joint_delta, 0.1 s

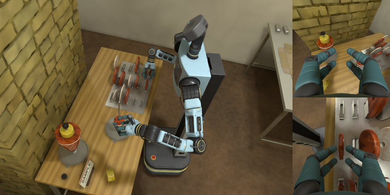R joints -30 3 26 123 45 -101 -4, 256 -270 100, 7 47 -88, 98 -19 -2, 20, tips 19 -18 131, 19 18 131, -19 18 131, -19 -18 131. L joints -19 51 48 120 97 -72 60, 451 386 441, 72 -49 -48, -57 -82 0, 26, tips 19 21 131, 19 -21 131, -19 -21 131, -19 21 131. Torso joints 852. Base. Camera 421 1056 1531, -8 -61 -78, -99 0 10

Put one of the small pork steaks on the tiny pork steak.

R497492477476482534492499t500501500i500500500m500500500r500500500 L500501500500500500501499t500500500i500500499m500500500r500500500 B500500500
